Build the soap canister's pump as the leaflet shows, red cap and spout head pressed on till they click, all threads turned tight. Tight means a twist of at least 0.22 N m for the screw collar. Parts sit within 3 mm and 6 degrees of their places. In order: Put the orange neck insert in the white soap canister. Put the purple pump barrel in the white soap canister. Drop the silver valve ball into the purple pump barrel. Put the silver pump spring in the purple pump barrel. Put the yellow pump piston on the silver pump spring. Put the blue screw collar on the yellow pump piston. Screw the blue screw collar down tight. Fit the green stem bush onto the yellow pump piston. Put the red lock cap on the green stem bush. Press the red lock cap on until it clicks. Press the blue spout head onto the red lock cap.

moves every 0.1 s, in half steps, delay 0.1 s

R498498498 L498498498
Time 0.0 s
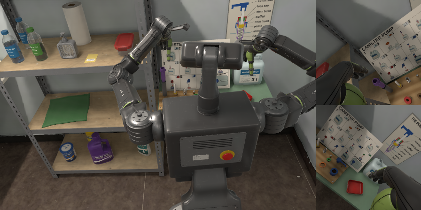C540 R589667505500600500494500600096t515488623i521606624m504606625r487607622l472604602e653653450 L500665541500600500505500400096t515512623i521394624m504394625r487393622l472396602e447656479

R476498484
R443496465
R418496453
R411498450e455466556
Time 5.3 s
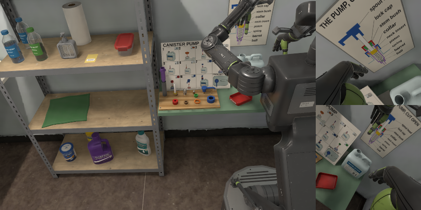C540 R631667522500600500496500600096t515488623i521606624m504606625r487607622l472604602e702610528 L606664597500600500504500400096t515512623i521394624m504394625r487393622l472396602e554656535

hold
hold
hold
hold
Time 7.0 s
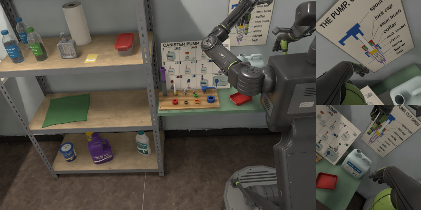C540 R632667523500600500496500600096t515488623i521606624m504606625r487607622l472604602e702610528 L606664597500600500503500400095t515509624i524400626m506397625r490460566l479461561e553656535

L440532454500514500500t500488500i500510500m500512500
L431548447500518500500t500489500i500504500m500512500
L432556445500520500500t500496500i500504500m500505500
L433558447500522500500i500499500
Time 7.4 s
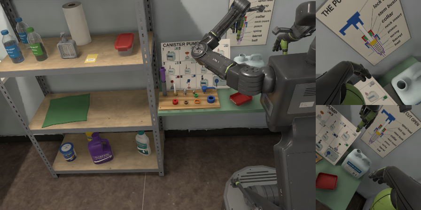C540 R631667523500600500496500600096t515488623i521606624m504606625r487607622l472604602e703610528 L594671588500600500493500400063t515492625i524415626m506414625r490460566l479461560e539664528

L435562449498522500500t500489499i499506499m500505499r500500499l500500498
L437564450498522500500t499500500i500500499m500501500r499500500l500500499
L437564450500522500500t501485499i499508500m500509499r500500498l500500499
L437564450500524502500t500503500i500499500m500499500r500500501l500500501
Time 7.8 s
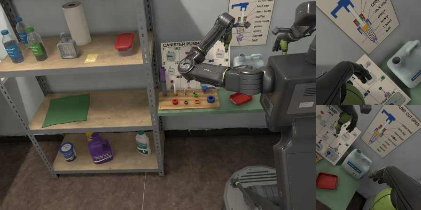C540 R631667523500600500496500600096t515488623i521606624m504606625r487607622l472604602e703611528 L580684577500600500477500403052t515486624i523418625m506418625r490460566l479461559e522674512

L439564452500524500500
L441566452500524500500i501497500e447496399
L441568452500524500500e453480400
L441568452498524500500
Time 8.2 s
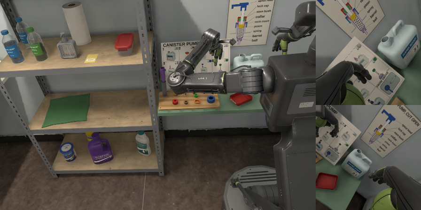C540 R631667523500600500496500600096t515488623i521606624m504606625r487607622l472604602e703611528 L566699567500600500460500408055t515488624i523418625m506418625r490460566l478461560e509676491

L443568453498524500500
L442570455500522500500
L442572457500522500500
L444574457500520500500
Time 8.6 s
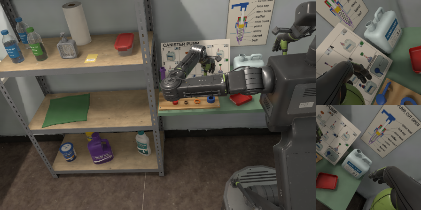C540 R631667522500600500496500600096t515488623i521606624m504606625r487607622l472604602e703611528 L553715557500600500444500417056t515489624i524417625m506418625r490460566l478461560e502669472

L448574457500520500500
L451574462500520502500
L459570467500516502500
L471560475500512500500
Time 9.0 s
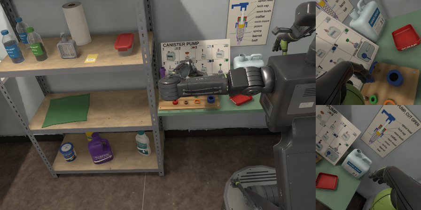C540 R631667522500600500496500600096t515488623i521606624m504606625r487607622l472604602e703611528 L541731548500600500433500426056t515489624i524417625m506418625r490460566l478461560e501662464

L482546485500510500500
L493526493
hold
hold
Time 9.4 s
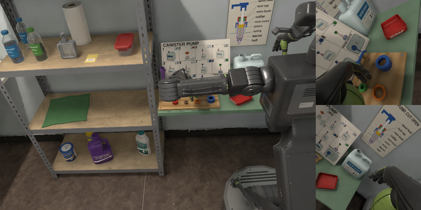C540 R631667522500600500496500600096t515488623i521606624m504606625r487607622l472604602e703611528 L537742545500600500428500431056t515489624i524417625m506418625r490460566l478461560e501663463

hold
L502498500
hold
L503500496
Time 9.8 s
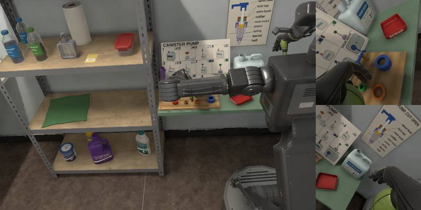C540 R631667522500600500496500600096t515488623i521606624m504606625r487607622l472604602e703611528 L537742545500600500428500431056t515489624i524417625m506418625r490460566l478461560e501663464

L505504495
L507506493
L507506493500502500500
L507506493
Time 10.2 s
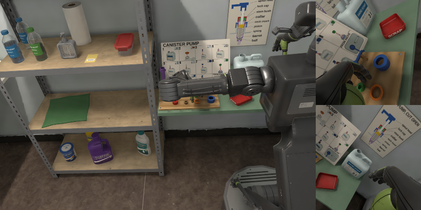C540 R631667522500600500496500600096t515488623i521606624m504606625r487607622l472604602e703611528 L537743544500600500428500431056t515489624i524417625m506418625r490460566l478461560e501663463

L505508495502500500500
L503508496
L502508498
L502506500
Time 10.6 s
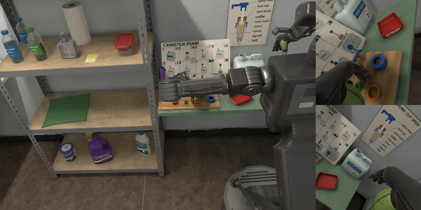C540 R631667522500600500496500600096t515488623i521606624m504606625r487607622l472604602e703611528 L538745543500600501427500431056t515489624i524417625m506418625r490460566l478461560e501663463

L502506500
L502504498
L502504498
L502504498
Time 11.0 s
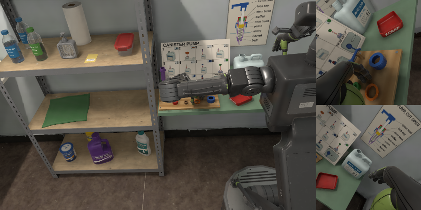C540 R631667522500600500496500600096t515488623i521606624m504606625r487607622l472604602e703611528 L538747543500600500427500431056t515489624i524417625m506418625r490460566l478461560e501665464

L502506498
L500504498
L500504500
L502498498
L502498498
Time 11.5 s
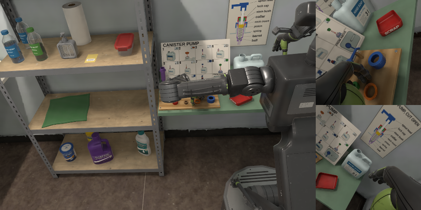C540 R631667522500600500496500600096t515488623i521606624m504606625r487607622l472604602e703611528 L538748543500600501427500431056t515489624i524417625m506418625r490460566l478461560e501666464

hold
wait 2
Li499501500
L502498500t500488500i500511500m500510500
L502498502t500487500i500512500m500512500
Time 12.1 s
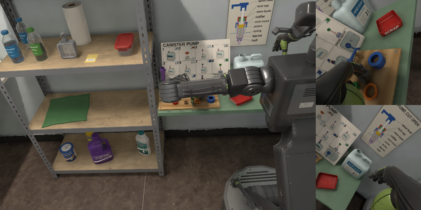C540 R631667522500600500496500600096t515488623i521606624m504606625r487607622l472604602e703611528 L538748543500600500427500431056t515489624i524418625m506418625r490460566l478461560e501665464

L503498505t500488500i500512500m500511500
Lt500498500i500501500m500501500r500500499
Lt500493498i499503499m500502499r500499498l501500498
Lt500488498i499505499m500504499r500500497l501500497
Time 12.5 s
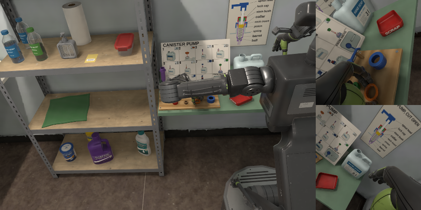C540 R631667522500600500496500600096t515488623i521606624m504606625r487607622l472604602e703611528 L538748544500600500427500431035t516478624i524429625m506428625r490460566l478461560e501666464

Lt501488498i499507499m500506499r500500497
Lt501492498i500505499m500505499r500500497l501500497
Lt500493499r500500497
Lt500494499i500504499m500504499r500500497l500500498
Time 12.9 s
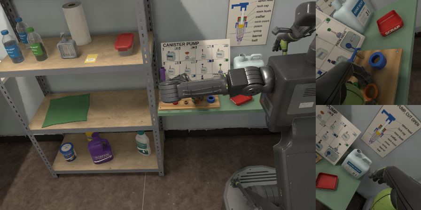C540 R631667522500600500496500600096t515488623i521606624m504606625r487607622l472604602e703611528 L538748544500600500427500431031t515476624i524430625m506429625r490460562l479461556e501666464

Lr500500497l500500498
L502496498l500500498
Lr500499497l500499498
hold
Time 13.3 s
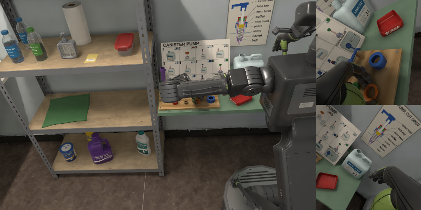C540 R631667522500600500496500600096t515488623i521606624m504606625r487607622l472604602e703611528 L538748544500600500427500431031t515476624i524430625m506429625r491460559l479461554e501666464

Lt501491498m500504499l500499498
Lr499499499
L502494498
L508474501500496500500
L515448508500492500500t501492499i499504500r500499499l500499499
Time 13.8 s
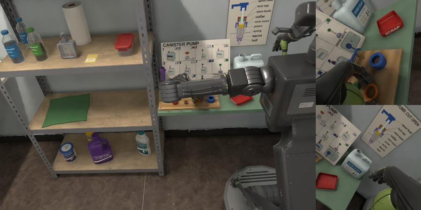C540 R631667522500600500496500600096t515488623i521606624m504606625r487607622l472604602e703611528 L538747543500600500428500431031t515476624i524430625m506429625r490459557l478459551e501666464

L529428519500488500500
L546420529500484500500
L559422539500480500500
L564426546500478500500
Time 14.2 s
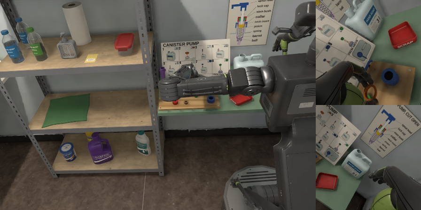C540 R631667522500600500496500600096t515488623i521606624m504606625r487607622l472604602e703611528 L546732549500600501435500424030t516476624i524431626m506429625r490458556l478458551e501663464

L567432549500478500500
L569436549500478500500
L573440550500476500500
L575442550500476500500
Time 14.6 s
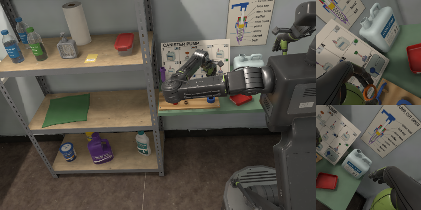C540 R631667523500600500496500600096t515488623i521606624m504606625r487607622l472604602e703611528 L560718559500600500448500415030t516476624i524431626m506429625r490458556l478458551e504673475

L575446552500476500500
L575448552500476500500
L577450552500476500500
L579452553502476500500
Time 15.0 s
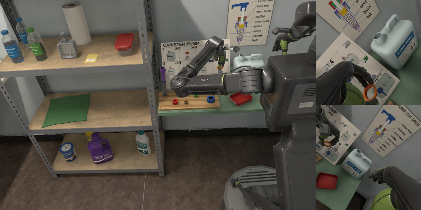C540 R631667523500600500496500600096t515488623i521606624m504606625r487607622l472604602e703611528 L576707571500600500464500407030t516476624i524431626m506429625r490458556l478458551e514683495

L579456553502476500500
L581458553500478500500e577484589
L582460555500480500500
L582466555502480500500
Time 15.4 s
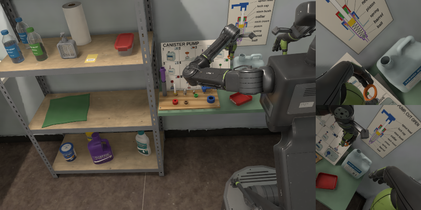C540 R631667523500600500496500600096t515488623i521606624m504606625r487607622l472604602e703611528 L593698583500600499481499402030t516476624i524431626m506429625r490458556l478458551e530683516

L579476553502480500500t499492498i500504499m500505499r500499500
L570486547502484500500t500490498m500506499
L551504534502488500500t500489497i500505498m500507498
L531516521502492500500t501488497i499505499
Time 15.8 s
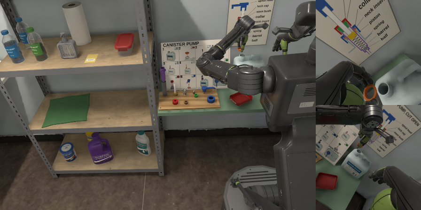C540 R632667523500600500496500600096t515488623i521606624m504606625r487607622l472604602e702610528 L608694595500600500494500400030t515476624i524432625m506429625r490457556l478458551e548678530

L513514508500496500500t500490498i499504499m500506498
L504504501t500493499i499502500m500505499
L500500498
L500498498502500500500t500492498
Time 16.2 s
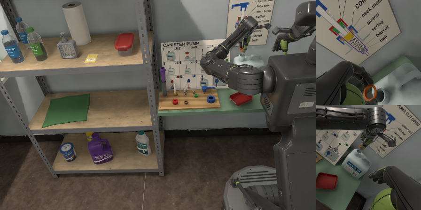C540 R631667523500600500496500600096t515488623i521606624m504606625r487607622l472604602e702610528 L611696597500600500497500400030t515476624i524431625m506430625r490457556l478458551e553679532

L500498498m500505498
L500500498
L503510496
L505520497500500498500
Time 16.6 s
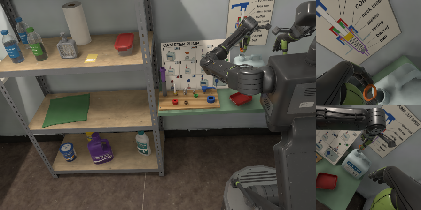C540 R631667523500600500496500600096t515488623i521606624m504606625r487607622l472604602e702610528 L611697597500600500497500400030t515476624i523431625m506429625r490457556l478458551e552679532

L505526497
L503526496
L500520498
L500512498
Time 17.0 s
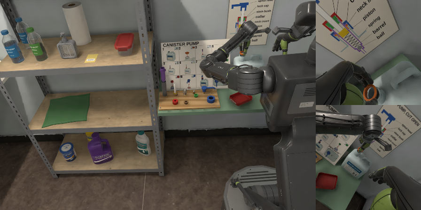C540 R631667523500600500496500600096t515488623i521606624m504606625r487607622l472604602e703610528 L612703596500600500497500400030t515476624i523431625m506429625r490457556l478458551e552682530

hold
hold
hold
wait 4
L500496498t500496499i500502499m500503499
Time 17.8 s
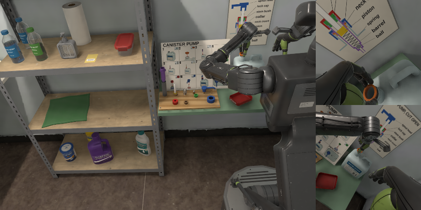C540 R631667523500600500496500600096t515488623i521606624m504606625r487607622l472604602e703610528 L612704596500600500497500400030t515476624i523431625m506429625r490457556l478458551e552683530

L500494498t500499500i500501500m500501500
Lt500502500i500498500m500498500
Lt500504500i500495500m500496500
Lt500506500i500491500m500493500r500501502l500501501
